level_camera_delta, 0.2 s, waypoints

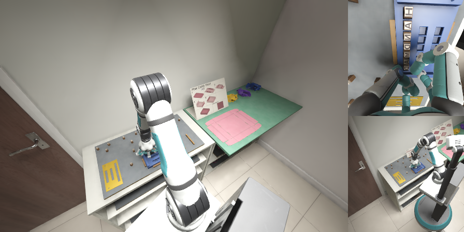R -174 800 494, -1 100 -4, -37 -4 -93, 34, tips 0 28 100, 25 -8 109, 12 15 146, -16 22 108, -17 -7 145. Base. Camera 854, 0 67 74, 100 0 0

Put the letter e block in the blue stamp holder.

R500500500500500500499t500500500i500501501m499500501r500500500l500501501
